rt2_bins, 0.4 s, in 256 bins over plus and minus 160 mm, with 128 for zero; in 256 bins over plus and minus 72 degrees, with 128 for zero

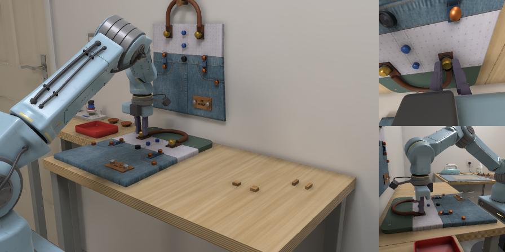R 647 212 42, 0 0 -100, -4 100 0, 19. Camera -172 -667 393, 74 62 -27, 64 -77 -1

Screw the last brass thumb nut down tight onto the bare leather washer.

0 126 129 127 128 128 100 255
